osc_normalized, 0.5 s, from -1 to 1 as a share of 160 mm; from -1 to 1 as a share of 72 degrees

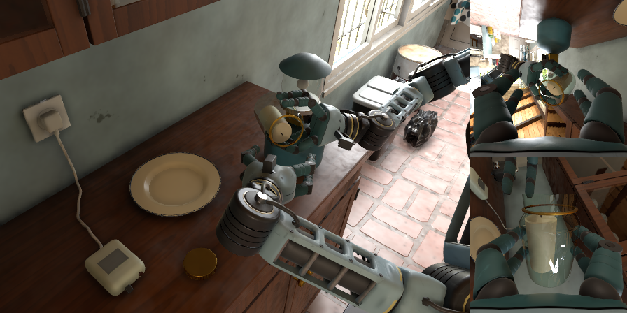R 429 307 234, 64 74 22, -2 -26 96, 70, tips 19 -41 130, 19 45 131, -19 45 131, -19 -41 131. L 363 394 213, 34 -88 -33, 92 38 -7, 85, tips 19 51 131, 19 -51 131, -19 -51 131, -19 51 131. Camera 103 838 661, 49 -58 -65, -76 -65 1

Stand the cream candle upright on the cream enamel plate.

[0.004, 0.001, 0.000, 0.000, 0.000, 0.000, 0.01, 0.000, 0.000, 0.000, 0.000, 0.000, 0.000, 0.000, 0.000, 0.000, 0.000, 0.000, 0.000, 0.039, -0.097, 0.007, -0.002, -0.002, 0.004, -0.53, 0.000, 0.000, 0.000, 0.000, 0.000, 0.000, 0.000, 0.000, 0.000, 0.000, 0.000, 0.000]
